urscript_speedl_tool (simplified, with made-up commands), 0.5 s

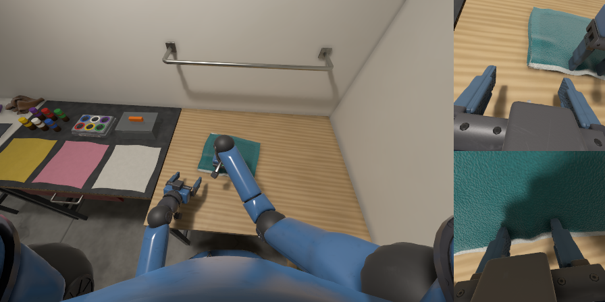R -8 752 409, 1 100 4, 97 0 -26, 59. L -166 698 347, 22 47 85, 97 0 -25, 91. Base. Head 0 55. Camera 1412, 0 82 58, 100 0 0

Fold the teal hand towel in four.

right: speedl(in_tool([0.001, 0.001, 0.000, 0.00, -0.02, 0.00]), a=5)
right: rq_move(128)
left: speedl(in_tool([0.000, 0.000, 0.000, 0.00, 0.00, 0.00]), a=5)
left: rq_move(9)
set_base([0.000, 0.000, 0.000])
set_head([0.00, 0.00])
